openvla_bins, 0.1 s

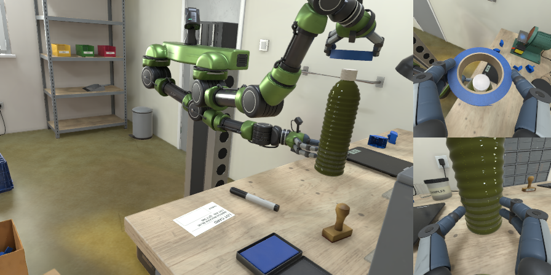R 378 42 1002, 47 28 -84, -88 10 -46, 60, tips 0 -39 145, 12 38 147, -12 39 147. L 414 -247 864, 37 30 88, 88 21 -43, 99, tips 0 58 146, 12 -55 147, -12 -62 147. Camera 550, 6 -94 -32

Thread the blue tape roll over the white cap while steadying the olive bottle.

128 128 128 128 128 128 84 128 128 128 128 127 128 128 127 128 128 134 130 128 128 128 170 128 128 128 128 128 128 128 128 128
